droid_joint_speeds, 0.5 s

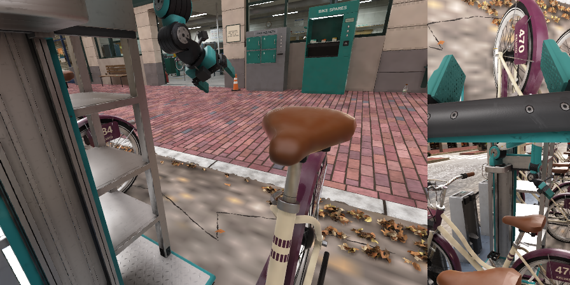R joints -79 59 130 6 -61 153, 336 372 954, 20 74 -64, 88 14 45, 94. Torso joints 839. Camera 713 -230 1031, -52 76 -38, 84 54 -7

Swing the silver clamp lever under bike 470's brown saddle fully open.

[0.05, 0.46, -0.26, 0.41, 0.15, 0.05, 0.00, 0.000]
